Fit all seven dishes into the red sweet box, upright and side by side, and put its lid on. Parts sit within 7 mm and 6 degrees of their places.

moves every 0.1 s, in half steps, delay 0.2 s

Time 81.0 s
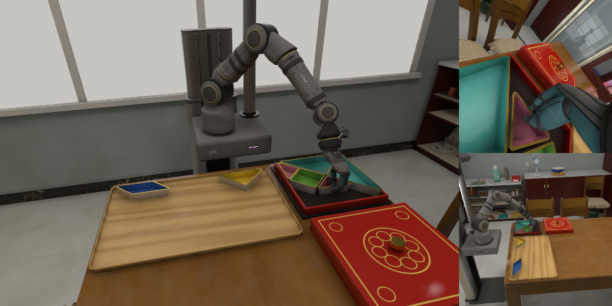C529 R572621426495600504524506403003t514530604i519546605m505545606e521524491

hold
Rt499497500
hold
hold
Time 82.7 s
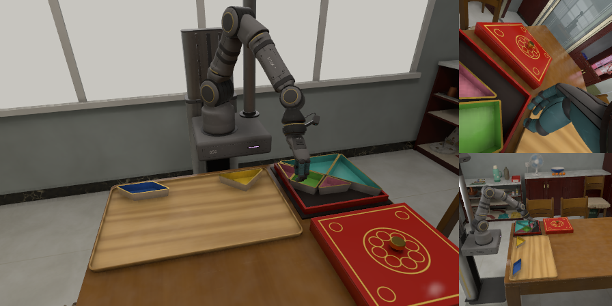C529 R540608422496600508507508401016t513525604i520553606m505553606e503512496

R364500490504522500500
R362500491504522500500
R363500493504522500500
R364500495504522498500
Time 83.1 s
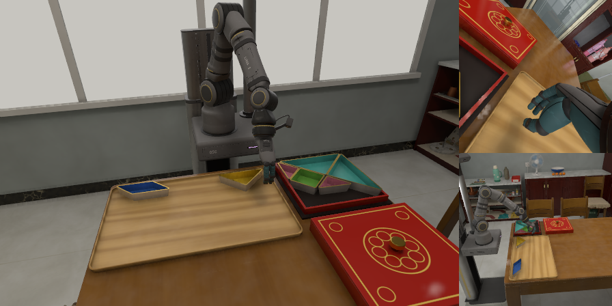C529 R518607420498599510495510401016t513525604i520553606m505553606e495509498

R364500499504522498500
R363498502502522499500
R364498504502522499500
R362500504502524499500
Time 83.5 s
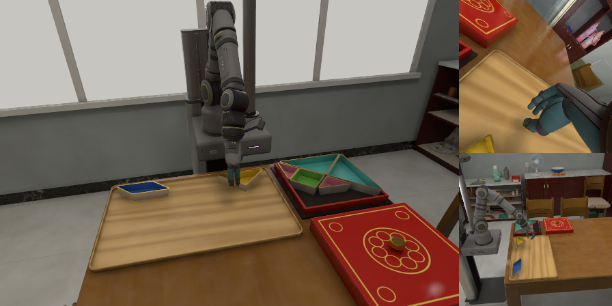C529 R495608420500599512483512402016t513525604i520553606m505553606e489507499

R363500506504524498500
R362500509504522498500
R364500512504522498500
R363500515503520501500
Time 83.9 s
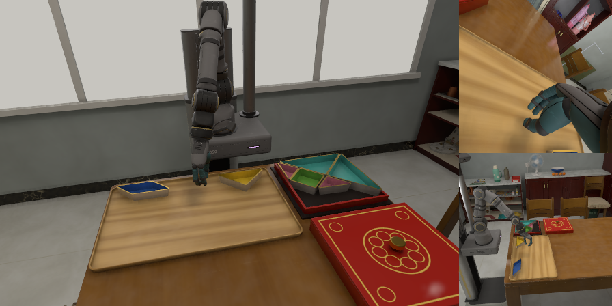C529 R473607421503599513470513406016t513525604i520553606m505553606e484507500

R364500517503520501500
R364500517502520499500
R365502519504520498500
R365502519502518499500
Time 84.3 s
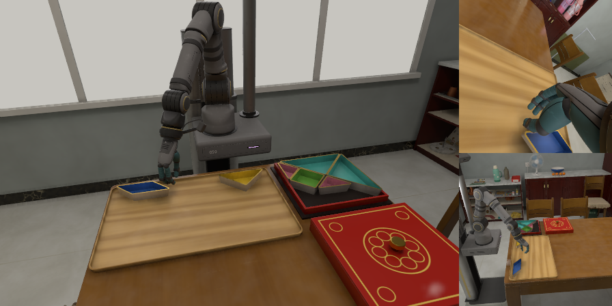C529 R450607423506599514459515410016t513525604i520553606m505553606e480507498

R370504519502516499500
R376508518502516499500
R391512516502512499500
R408518514500510500500
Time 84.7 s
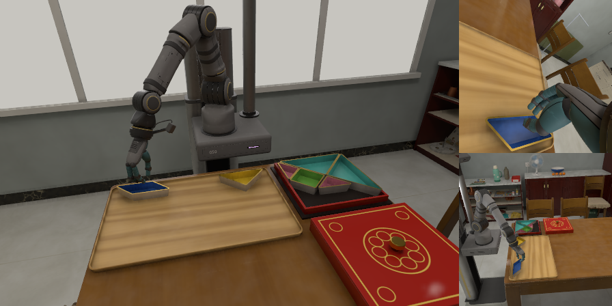C529 R428608427508599515450517415016t513525604i520553606m505553606e473509493

R433524510
R455526505
R477520503
R489510501
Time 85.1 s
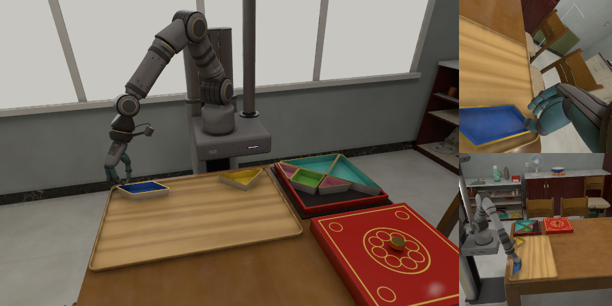C529 R413611429510598515446518418016t513525604i520553606m505553606e466513489

hold
hold
hold
hold
hold
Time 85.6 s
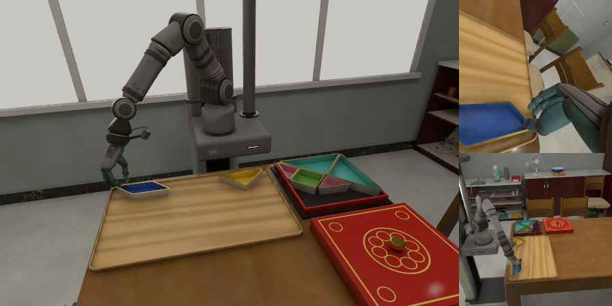C529 R411613429510599514445517418016t513525604i520553606m505553606e463514488

R502500499
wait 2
R504510498
R503524496
R503534496
R502538495t500502501i500496500m500496500
R501534497t500504501i500494500m500494500
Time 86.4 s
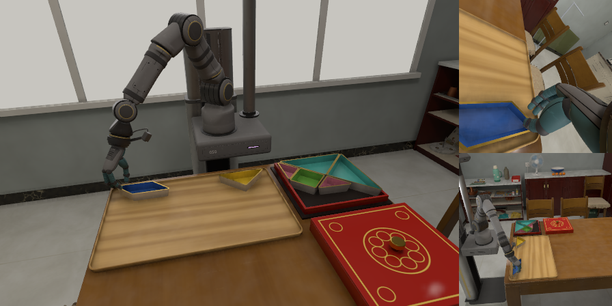C529 R412615429510599514445517418016t513525604i520553606m505553606e463514487

R501528497t500505500i500493499m500494499
R500518500t500506500i500493500m500494500
Rt500506500i499494500m500494500
Rt500505500
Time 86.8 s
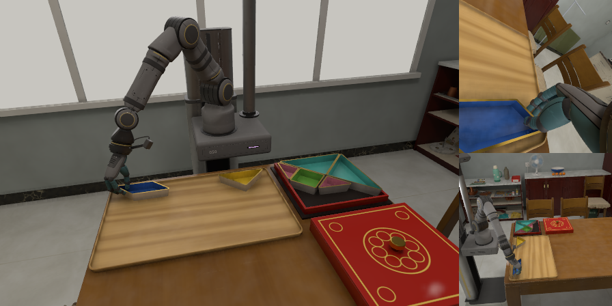C529 R412621428510599514445517418004t513530605i521546606m505546605e460517485

Rt501506498i499495498m500497498
Rt502518492i498491496m499494495
Rt503528486i496487494m499489493
Rt504529484i495486493m499488492
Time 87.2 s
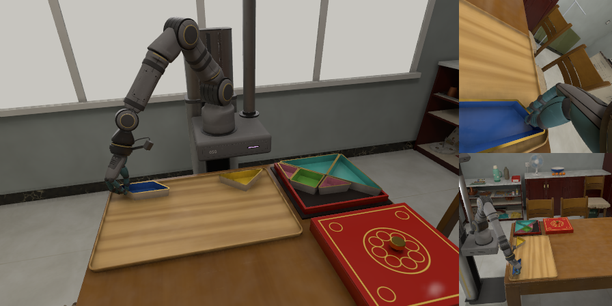C529 R412621429510599514445517418000t513531605i520543606m506544605e460517485

Ri497484493m500487493
Rt505527486
Ri495485493
R500500500502500499500
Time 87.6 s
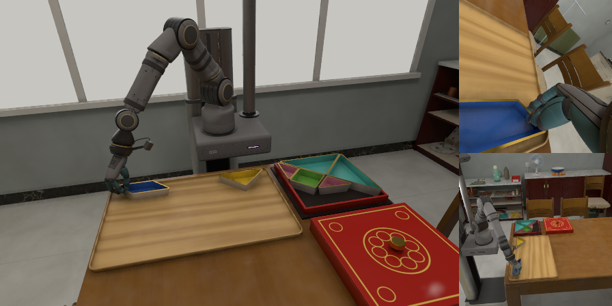C529 R412622429510599514445517418000t512533604i520543606m505544605e460517485

hold
hold
hold
R501476497
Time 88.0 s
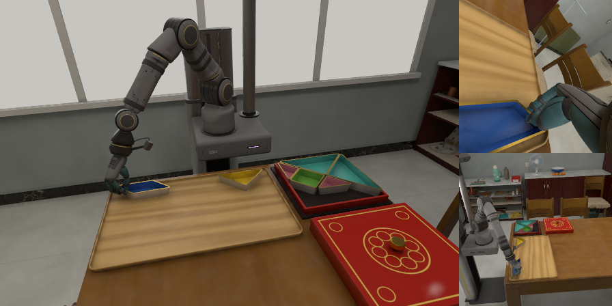C529 R412622429510598515445518418000t513532604i520543606m506543605e460517485

R504454498
R520428496
R543418496
R576428494499500498500
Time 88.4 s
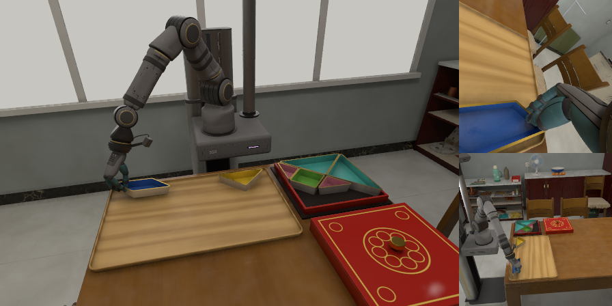C529 R412617428510598515446518418000t513532604i520543606m507543605e461516486

R606448492
R626472490498498496500
R635486490
R638494491
